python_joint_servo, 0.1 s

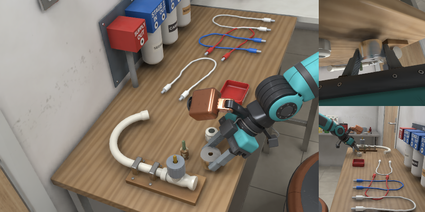R joints -47 -18 137 0 15 0, 415 385 36, 49 53 -69, -73 68 0, 50. Camera 104 885 755, 50 -55 -67, -80 -59 -11
arm.servo_j([-0.826, -0.313, 2.393, -0.003, 0.257, 0.005])
arm.gripper.move(0.050)

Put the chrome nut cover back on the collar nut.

arm.servo_j([-0.832, -0.338, 2.319, -0.013, 0.356, 0.019])
arm.gripper.move(0.040)
